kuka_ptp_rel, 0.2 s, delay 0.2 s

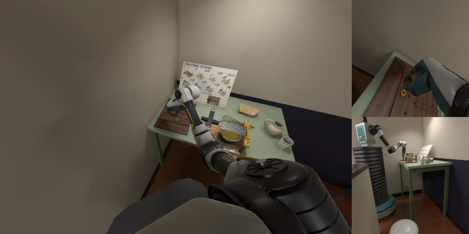R joints 27 14 92 37 -90 -34, 544 -247 975, 0 0 -100, 76 65 0, 10, tips 15 29 124, 15 64 125, 6 45 63, -10 43 56, -22 42 51. Torso joints 448. Base. Head -26 49. Camera 62 -38 1548, 59 -28 -75, -43 -90 0

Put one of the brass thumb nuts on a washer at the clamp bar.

PTP_REL {A1 0.17, A2 0.06, A3 -0.43, A4 0.10, A5 0.14, A6 -0.15}
GRIP(0.0)
SET_base({forward 4.9, left -2.0, turn_left -0.90})
